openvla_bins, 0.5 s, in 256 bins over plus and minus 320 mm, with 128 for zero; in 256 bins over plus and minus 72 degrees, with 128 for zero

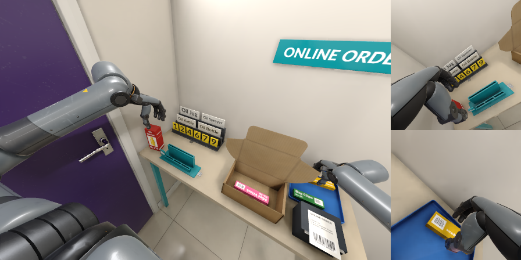R 595 227 632, 1 78 62, 42 -57 71, 49, tips 17 14 124, 27 79 125, 6 79 125, -16 80 121. L -167 -36 538, 0 80 60, -50 52 -69, 55, tips 17 -11 124, 27 -83 125, 6 -82 125, -16 -83 121. Base. Camera 610, 0 -80 -60

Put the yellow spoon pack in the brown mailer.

128 134 133 128 129 129 130 128 128 128 128 128 128 128 128 128 128 128 128 128 128 128 128 128 128 146 128 128 128 128 128 128 128 128 128 128 128 128 128 128 128
